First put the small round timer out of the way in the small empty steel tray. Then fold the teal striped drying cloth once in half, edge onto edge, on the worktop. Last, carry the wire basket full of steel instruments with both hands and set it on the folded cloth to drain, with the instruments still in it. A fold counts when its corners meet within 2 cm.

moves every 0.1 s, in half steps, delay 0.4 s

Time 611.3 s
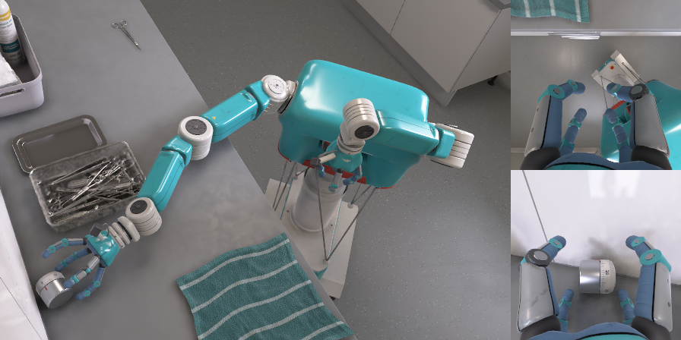C553 R433765362428514432458570558109t500439624i561500624m500561623r439500623e500763465 L583740426500600500404500529046t500530623i530500623m500470623r470500623e649714438

R501494502
hold
hold
Rm500490501r510500501
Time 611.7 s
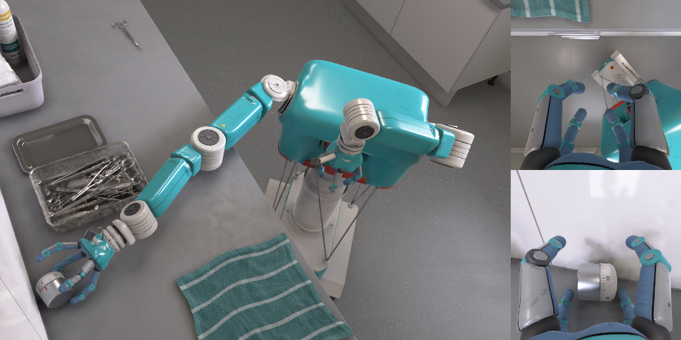C553 R431765361428514432458570558109t500439624i561500624m500561623r439500623e506763460 L583740426500600500404500529046t500530623i530500623m500470623r470500623e649714438

Rm500489502r511500502
Rm500489501r511500501
Rm500492500r509500500
Rm500491500
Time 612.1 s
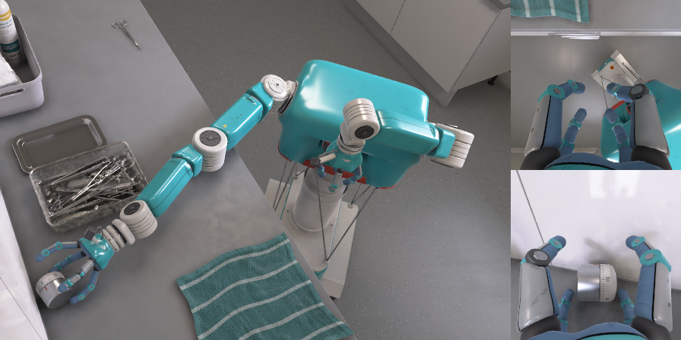C553 R431764361428514432458570558109t500439624i561500624m500561623r439500623e506763460 L583740426500600500404500529046t500530623i530500623m500470623r470500623e649714438

Rm500489500r509500500
Rr511500500
hold
hold
